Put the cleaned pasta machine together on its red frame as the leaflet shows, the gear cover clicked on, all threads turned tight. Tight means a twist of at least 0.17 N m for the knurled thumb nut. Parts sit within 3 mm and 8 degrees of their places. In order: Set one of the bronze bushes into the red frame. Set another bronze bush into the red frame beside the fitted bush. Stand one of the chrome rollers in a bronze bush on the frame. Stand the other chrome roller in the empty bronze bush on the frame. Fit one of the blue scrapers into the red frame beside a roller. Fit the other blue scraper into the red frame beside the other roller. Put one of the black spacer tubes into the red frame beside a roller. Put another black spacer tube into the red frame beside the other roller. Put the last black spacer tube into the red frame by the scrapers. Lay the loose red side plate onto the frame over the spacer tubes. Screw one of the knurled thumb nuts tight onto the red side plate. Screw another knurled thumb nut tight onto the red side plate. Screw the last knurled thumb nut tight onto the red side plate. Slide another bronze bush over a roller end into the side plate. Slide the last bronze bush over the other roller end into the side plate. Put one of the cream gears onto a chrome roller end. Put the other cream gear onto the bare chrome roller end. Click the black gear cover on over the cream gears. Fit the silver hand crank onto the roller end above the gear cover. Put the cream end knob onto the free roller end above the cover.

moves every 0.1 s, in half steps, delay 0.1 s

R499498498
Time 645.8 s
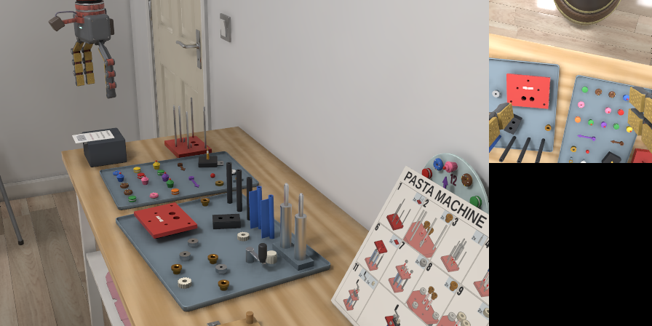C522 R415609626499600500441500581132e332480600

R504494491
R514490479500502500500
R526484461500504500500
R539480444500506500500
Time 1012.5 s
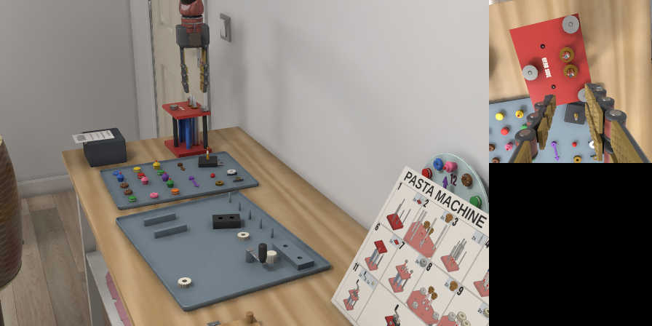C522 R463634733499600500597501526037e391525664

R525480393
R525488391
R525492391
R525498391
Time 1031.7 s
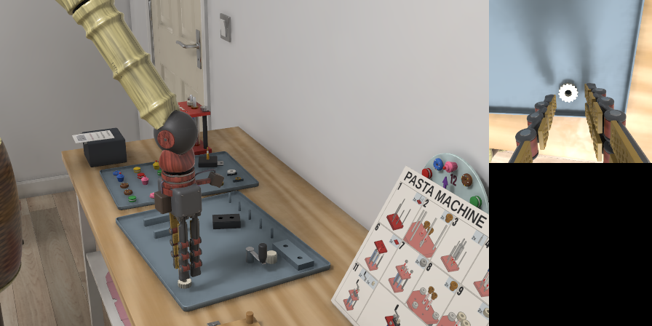C522 R467676545500600500555500416036e403526570

hold
hold
R497496503
R497496505
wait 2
R496496499
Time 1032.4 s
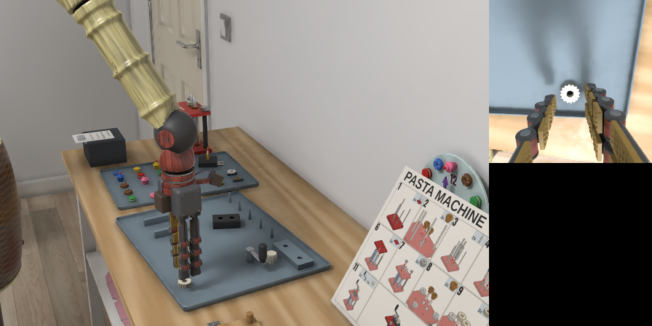C522 R467676545500600500555500416036e403526570

R496498499500496500500
R498500501500492500500
R498502501500488500500
R498504501500484500500
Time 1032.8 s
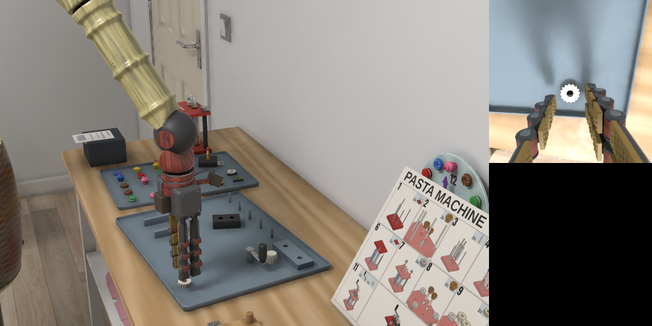C522 R467676545500600500558500419036e404526570

R496506501500484500500
R498508501500486498500
R498512500500488498500
R496518499
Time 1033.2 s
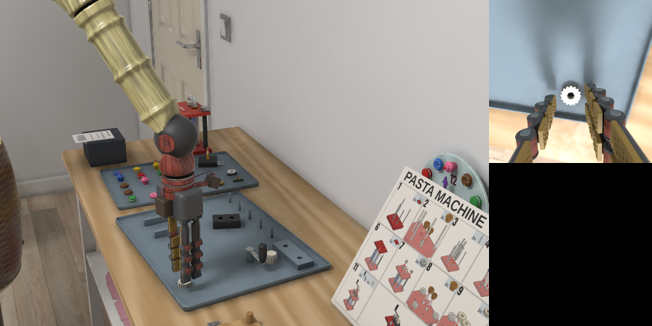C522 R467679545500600500567500425036e404528569

R498518501500498500500
R498516501
R498508500
hold
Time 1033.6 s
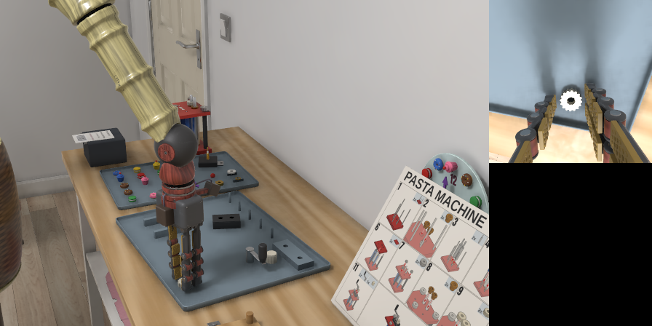C522 R467683545500600501568501427036e406531569

hold
hold
R498496501500500500483
hold
hold
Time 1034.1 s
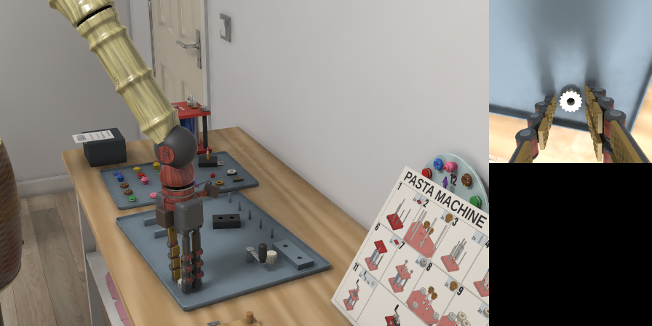C522 R467683545500600500568500427036e406531569

hold
hold
hold
hold
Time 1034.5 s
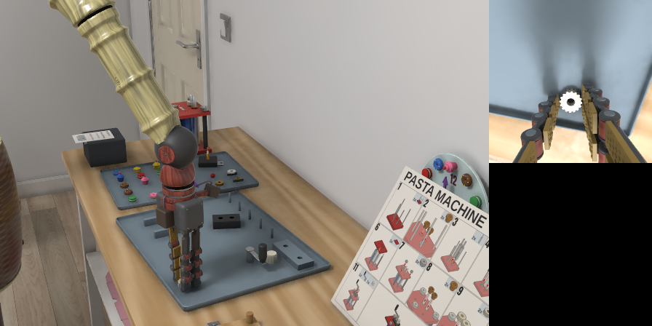C522 R467683545500600500568500427024e406531569

hold
R498494500
R498480501
R497464505498498500500
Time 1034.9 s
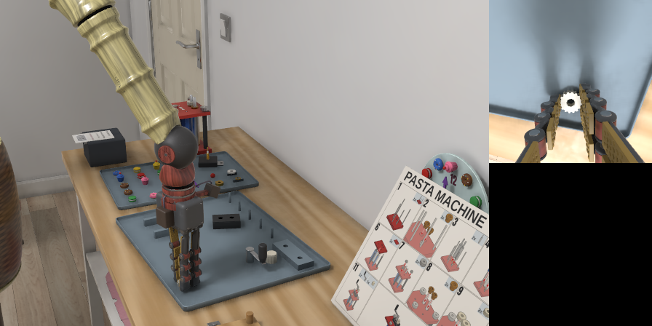C522 R467682545500600501568500427023e405530569

R498448518498496500500
R495440536500494500500
R496434559502492500500
R495436579502488500500
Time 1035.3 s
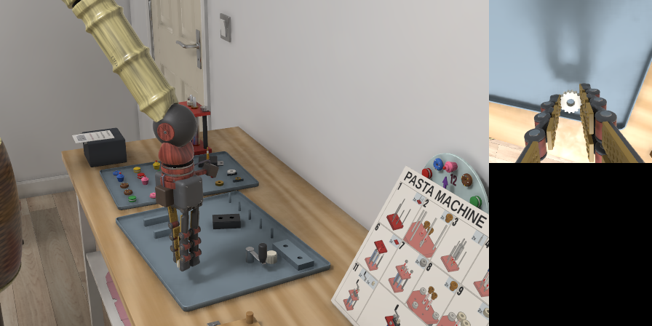C522 R467670553500600500571500430023e401521575

R496442592500486500500
R494448598500486502500
R493454601501484502500
R495456602502484500500
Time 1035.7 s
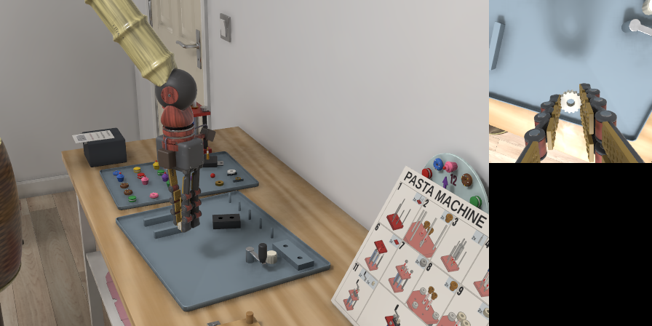C522 R466660570500600499577499437023e397514584

R495460604502484500500
R492462605502484500500
R494464606502484500500
R494466606502484500500
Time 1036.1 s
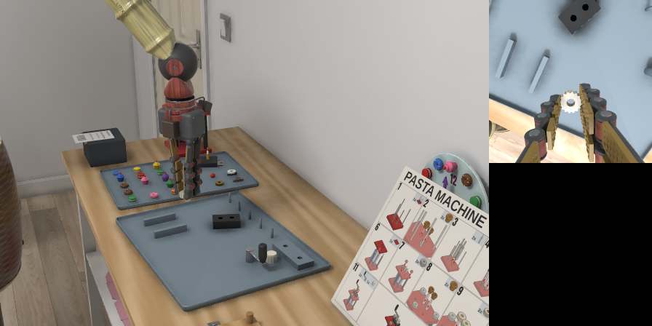C522 R466652595500600499585499448023e392506599

R494470606502484500500
R494470608502482500500
R494470608502482500500
R494472608502484500500
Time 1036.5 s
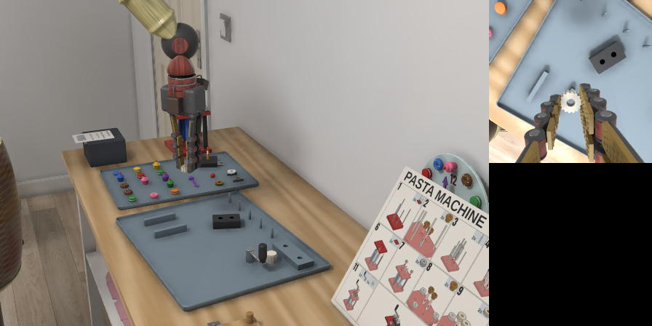C522 R465646618500600499591500459023e389503609

R494474608502484500500
R496474608502484500500
R496476608502484500500
R494476608502482500500
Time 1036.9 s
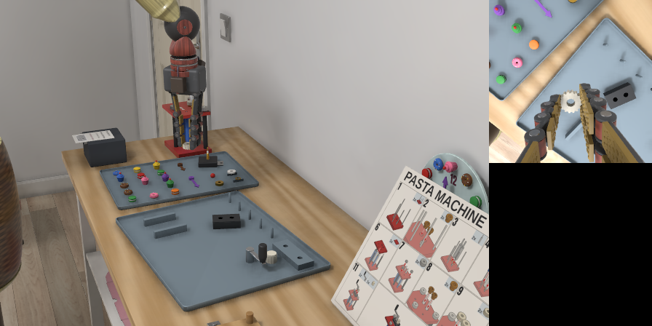C522 R464641641500600499595500470023e387503620

R494476608502482500500
R494476608502484500500
R494480608502484500500
R494480608502482500500
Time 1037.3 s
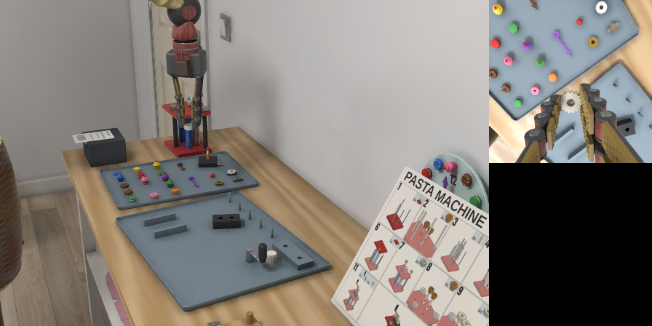C522 R463637665499600499598500483023e386504630

R496478608502482500500
R494480606502484500500
R494482606502484500500
R494482606502484499500
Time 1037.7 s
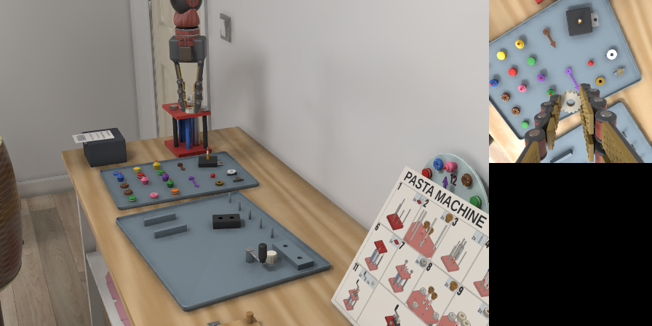C522 R463633688499600499600501495023e387507641

R496482608502484499500
R494482606502482500500
R494486606500482500500
R496486606502484500500
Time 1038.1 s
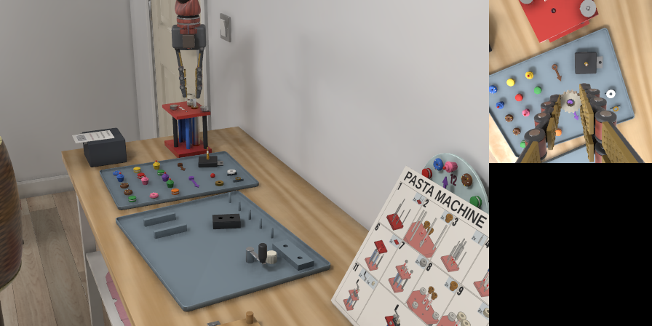C522 R462630712499600499600501508023e388514653

R496488606502484499500
R495488602502484499500
R496492592502484500500
R497494578502486500500
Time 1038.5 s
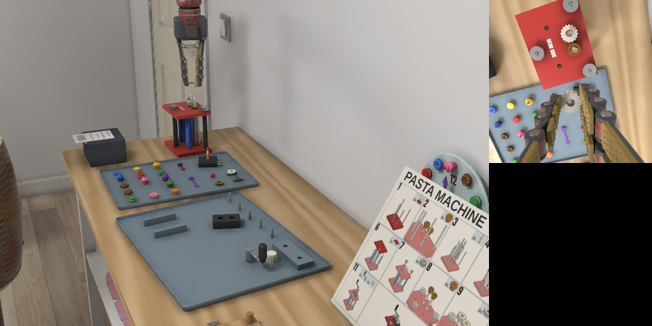C522 R461629734499600499598501520023e389524665

R498502559502490499500
R498508541502494499500
R498524518
R499538504
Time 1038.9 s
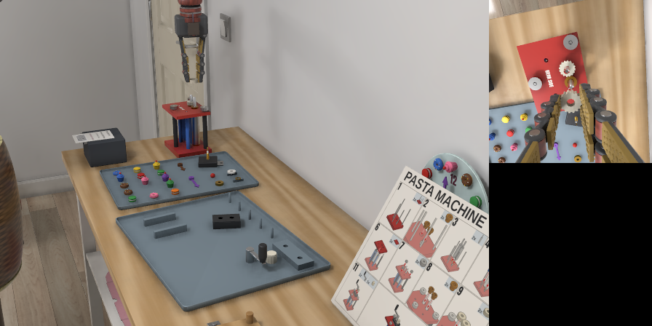C522 R461632745499600499597501525023e390531671

R499538496
R499530496
hold
R499502498
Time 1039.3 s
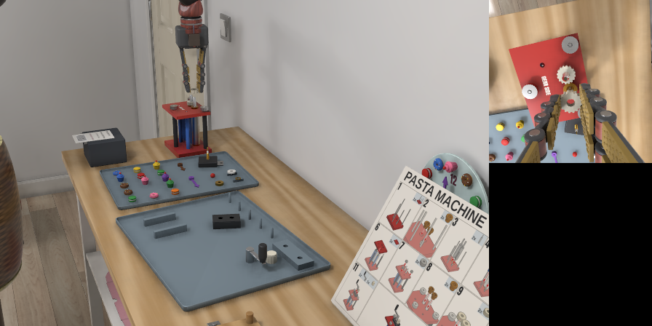C522 R461639745499600499597501525023e391534672

hold
R499496496
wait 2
R500496494
R500496492
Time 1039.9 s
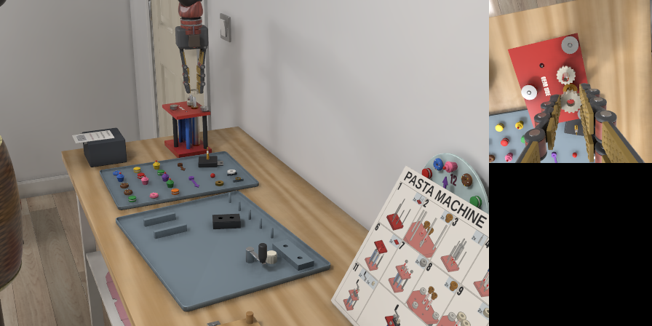C522 R461639744499600499597501525023e391534672

hold
hold
hold
R499496498500498500500
hold
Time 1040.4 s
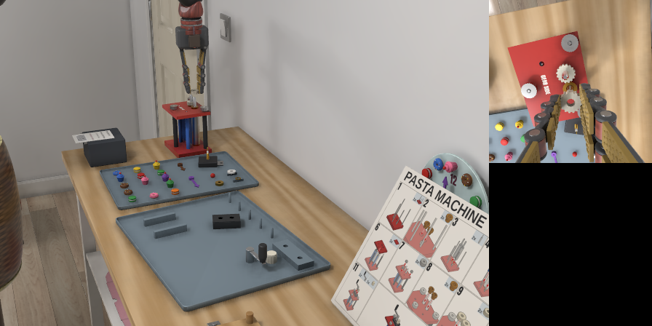C522 R461639744499600499597501525023e391534672

R497498495500496500500
R497498495
R497498497500496500500
R499498498500496500500
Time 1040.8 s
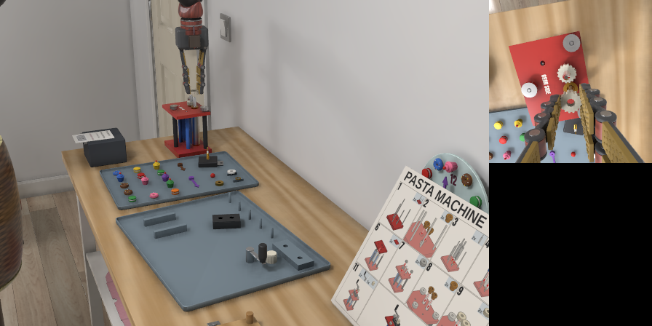C522 R461639744499600499596501528023e391534672

R499500498500496500500
R499500498
R497502497500498500500
R497504495
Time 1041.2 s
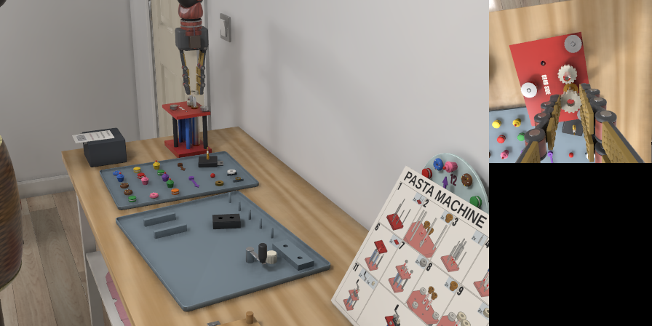C522 R461640744499600499595501530023e391535673

R499506496500498500500
R499506496
R499508498
R499508498
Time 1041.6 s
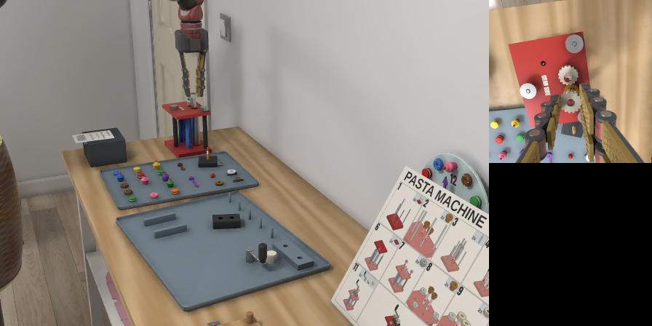C522 R461642744499600499595501531023e392536673

R499508498
R499506496
R499506496
R499506496
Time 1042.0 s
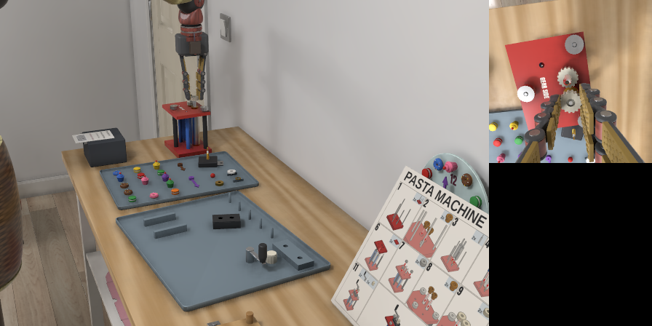C522 R461644744499600499595501531023e392537673

R499508496
R499508496
R499506498
R499506498
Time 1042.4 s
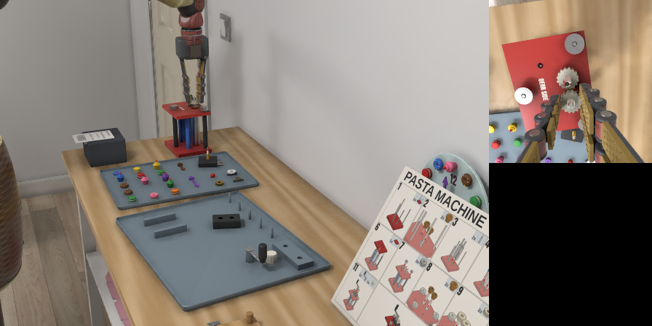C522 R461647744499600499595501531023e392538674

R499506498
R499506496
R499506496
hold
